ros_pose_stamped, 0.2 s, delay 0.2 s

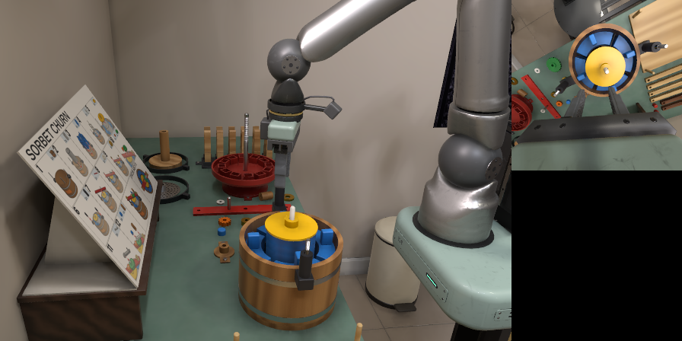R 422 -21 271, 0 1 -100, 35 94 1, 44. Base. Camera 596 734 632, -14 -90 -41, -99 14 3
pose: {position: {x: 0.4219, y: -0.0206, z: 0.2710}, orientation: {x: -0.177, y: -0.984, z: -0.004, w: 0.002}}
gripper: {position: 0.0436}
base: {forward: 0.0000, left: 0.0000, turn_left: 0.000}

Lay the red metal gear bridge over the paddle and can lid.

pose: {position: {x: 0.4329, y: -0.1208, z: 0.2495}, orientation: {x: -0.136, y: -0.991, z: -0.003, w: -0.001}}
base: {forward: 0.0000, left: 0.0002, turn_left: 0.000}
